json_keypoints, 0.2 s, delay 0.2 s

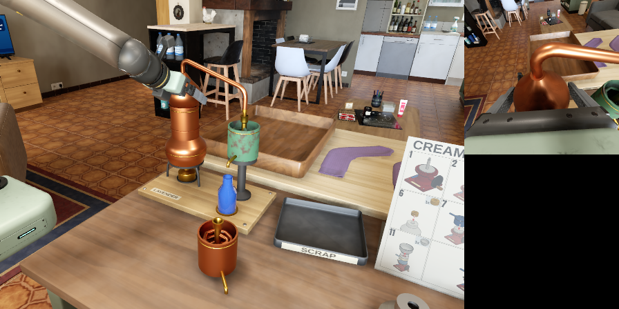R 316 525 262, 3 82 -57, 100 -4 0, 107. Base. Camera 834 -179 499, -42 80 -43, 88 47 3
{"arm": {"points": [312.3, 426.0, 330.3, 252.6, 527.4, 262.3, 379.9, 522.3, 262.3]}, "base": [0.0, 0.0, 0.000]}

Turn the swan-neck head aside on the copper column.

{"arm": {"points": [312.3, 426.1, 334.2, 261.5, 527.1, 266.2, 370.9, 522.7, 266.2]}, "base": [0.0, 0.3, 0.000]}
